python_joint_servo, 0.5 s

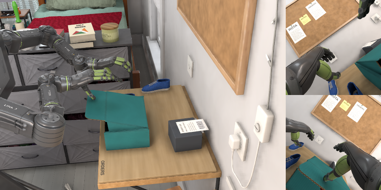R joints 73 22 -93 126 -11 -90 88, 478 36 213, 68 18 -71, 69 17 71, 96, tips 15 -13 122, 21 106 124, 4 106 125, -12 107 122, -28 104 102. L joints 64 63 -88 115 -35 -39 110, 574 206 174, 75 -21 -63, -60 19 -78, 54, tips 15 -12 124, 21 -82 125, 4 -81 125, -12 -81 122, -27 -84 109. Torso joints 426. Base. Camera 570 -1110 836, 6 86 -51, 100 -9 -4
right.servo_j([1.269, 0.386, -1.619, 2.203, -0.183, -1.577, 1.542])
right.gripper.move(0.096)
right.move_thumb(0.015, -0.013, 0.122)
right.move_index(0.021, 0.106, 0.124)
right.move_middle(0.004, 0.106, 0.125)
right.move_ring(-0.012, 0.107, 0.122)
right.move_little(-0.028, 0.104, 0.102)
left.servo_j([1.121, 1.108, -1.539, 2.000, -0.613, -0.680, 1.918])
left.gripper.move(0.054)
left.move_thumb(0.015, -0.012, 0.124)
left.move_index(0.021, -0.082, 0.125)
left.move_middle(0.004, -0.081, 0.125)
left.move_ring(-0.012, -0.081, 0.122)
left.move_little(-0.027, -0.084, 0.109)
torso.move(0.426)
base.move(0.000, 0.000, 0.000)

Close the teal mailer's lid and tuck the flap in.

right.servo_j([1.218, 0.383, -1.659, 2.198, -0.255, -1.581, 1.562])
right.move_thumb(0.019, -0.012, 0.122)
left.servo_j([1.267, 0.998, -1.641, 1.811, -0.666, -0.414, 1.747])
left.move_thumb(0.015, -0.013, 0.124)
left.move_index(0.021, -0.082, 0.126)
left.move_ring(-0.012, -0.082, 0.122)
left.move_little(-0.028, -0.084, 0.109)
torso.move(0.424)
